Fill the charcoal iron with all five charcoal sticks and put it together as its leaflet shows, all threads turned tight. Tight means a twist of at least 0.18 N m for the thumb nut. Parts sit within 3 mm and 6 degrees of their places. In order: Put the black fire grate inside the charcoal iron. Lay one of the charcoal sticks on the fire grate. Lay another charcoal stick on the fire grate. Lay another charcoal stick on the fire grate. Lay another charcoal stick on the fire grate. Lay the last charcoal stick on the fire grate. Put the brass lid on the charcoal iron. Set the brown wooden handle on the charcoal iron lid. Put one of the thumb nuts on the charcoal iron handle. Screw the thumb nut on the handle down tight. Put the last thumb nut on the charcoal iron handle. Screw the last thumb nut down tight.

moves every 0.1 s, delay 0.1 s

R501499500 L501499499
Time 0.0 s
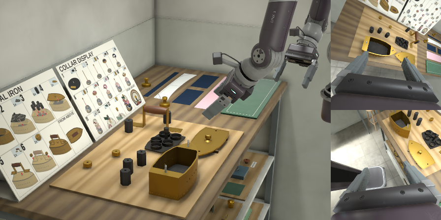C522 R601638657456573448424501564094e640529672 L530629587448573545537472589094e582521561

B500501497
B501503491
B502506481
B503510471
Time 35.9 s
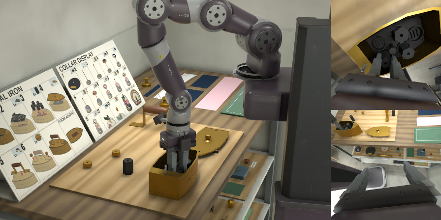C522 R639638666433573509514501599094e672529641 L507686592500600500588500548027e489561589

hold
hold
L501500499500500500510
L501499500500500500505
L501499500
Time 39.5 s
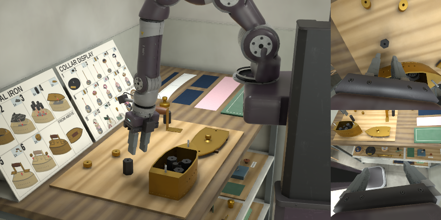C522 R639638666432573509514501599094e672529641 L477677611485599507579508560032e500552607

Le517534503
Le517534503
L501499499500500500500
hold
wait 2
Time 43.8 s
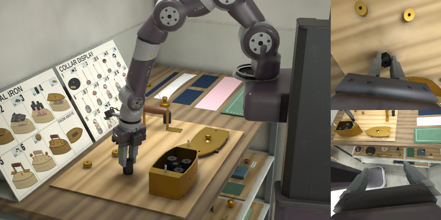C522 R639638666432573509514501599094e673529643 L468690617490599513578500562027e502570608

L506470496500495500500
L512460491500490500500
L522460483500485500500
L532467476500481500500
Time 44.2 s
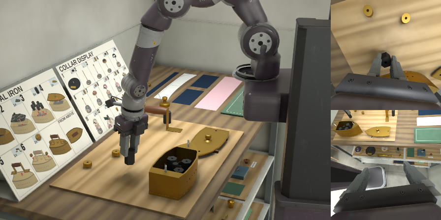C522 R639638666433573509514501599094e673529643 L470678615489599512573500568027e506558607

L540477470499479499500
L543486469499480499500
L539494472499484499500
L533501476499488499500
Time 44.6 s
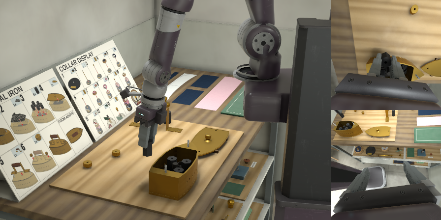C522 R639638666432573509514501599094e673529643 L486667604485599508550500586027e520546601

L522506484500493499500
L512508492500497499500
L505506497
hold
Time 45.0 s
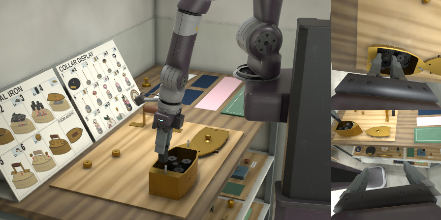C522 R639638666432573509514501599094e673529643 L496669597485599507540500592027e527547597

hold
hold
L502504499
L502509499
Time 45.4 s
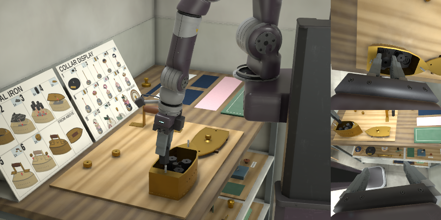C522 R639638666432573509514501599094e673529643 L496670596486599506540500592027e527548597

L502516499
L501522500
L500523500
L500520500
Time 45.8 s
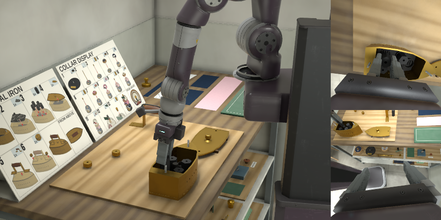C522 R639638666432573509514501599094e673529643 L496678596486599506540500592027e527555597

L500514499
L501509499
L501506499
L501504500
